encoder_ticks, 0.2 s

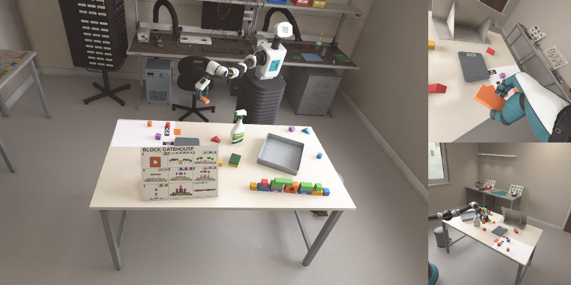R joints 93 51 28 -6 -79 15, 453 -787 258, 0 1 -100, 41 -91 0, 30, tips 15 17 124, 24 62 126, 7 62 126, -10 42 56, -22 42 51. Torso joints 230. Base. Camera 2017 -1392 1256, -70 33 -63, 35 93 10
3111,2628,2365,1982,1148,2220,30,15,17,124,24,62,126,7,62,126,-10,42,56,-22,42,51,230,0,0,2048

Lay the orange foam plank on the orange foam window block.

3126,2626,2338,1971,1163,2219,15,15,30,122,23,56,123,6,55,123,-11,42,56,-22,42,51,230,10,-11,2067
